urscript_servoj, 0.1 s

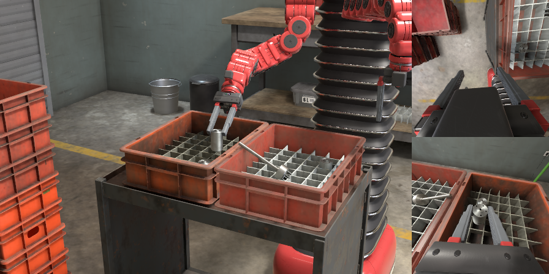R joints -19 5 29 23 -135 17 17, 750 -182 940, 84 12 -53, 13 -99 -1, 35. L joints -37 33 33 3 -10 -35 -32, 646 300 1017, 0 0 -100, 0 -100 0, 80. Torso joints 718. Camera 2068 532 1493, -81 -46 -36, -49 87 -2
servoj([-0.3244, 0.0953, 0.5133, 0.4040, -2.3544, 0.2963, 0.2890]) # right
rq_move(143) # right
servoj([-0.6443, 0.5832, 0.5809, 0.0439, -0.1689, -0.6046, -0.5541]) # left
rq_move(0) # left
set_torso([0.718])

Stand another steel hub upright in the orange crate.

servoj([-0.3368, 0.0906, 0.5114, 0.4001, -2.3723, 0.2896, 0.3019]) # right
rq_move(192) # right
servoj([-0.6451, 0.5833, 0.5822, 0.0440, -0.1690, -0.6046, -0.5552]) # left
